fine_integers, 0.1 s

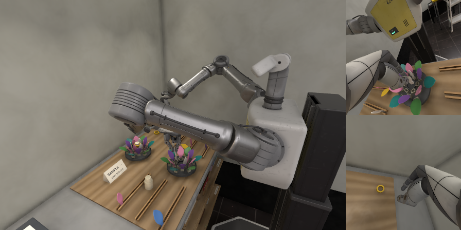R 696 -260 202, 0 -1 -100, 86 -50 0, 7, tips 16 34 135, 16 67 136, 7 48 80, -11 44 71. L 447 78 151, -11 -4 -99, 87 49 -12, 0, tips 17 -41 134, 18 -56 136, 7 -48 70, -11 -45 62. Base. Camera 101 726 641, 44 -81 -38, -88 -47 -3
69602,-26020,20219,27191,15653,-88,748,1575,3385,13471,1641,6750,13573,685,4758,7983,-1062,4375,7112,44706,7805,15078,-15488,-26443,1443,0,1693,-4061,13393,1778,-5649,13564,652,-4816,7007,-1058,-4524,6217,0,0,0

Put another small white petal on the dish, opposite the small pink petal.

69577,-26020,20239,27188,15653,-87,743,1589,3371,13472,1605,6783,13573,678,4752,7921,-1060,4374,7122,45983,6079,12453,-14450,-27242,1497,44,1691,-4751,13191,1854,-4899,13303,652,-4820,7002,-1057,-4575,6214,13,4,-2
